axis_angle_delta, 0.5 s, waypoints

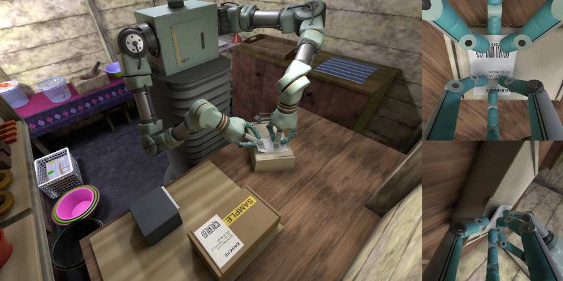R 469 5 913, 46 64 -61, 36 50 79, 17, tips 0 -17 148, 14 8 146, -14 8 147. L 519 70 902, 0 -1 -100, -100 10 0, 21, tips 0 20 145, 17 -9 144, -15 -8 144. Base. Camera 809 -440 1435, -60 42 -68, 62 78 -6

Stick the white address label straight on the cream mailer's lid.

right position: -0.9 -1.5 0.2; rotation: -0.93 0.30 -0.18 0.4; gripper: 1.6; thumb: 0.0 0.1 -0.2; index: 0.0 0.1 0.0; middle: 0.0 0.1 0.0
left position: -0.1 0.1 -0.9; rotation: 0.78 -0.62 -0.01 0.5; gripper: 5.0; thumb: 0.0 1.1 0.5; index: 1.1 -0.7 0.4; middle: -1.5 -1.0 0.6
base: 0.0 0.0 -0.1
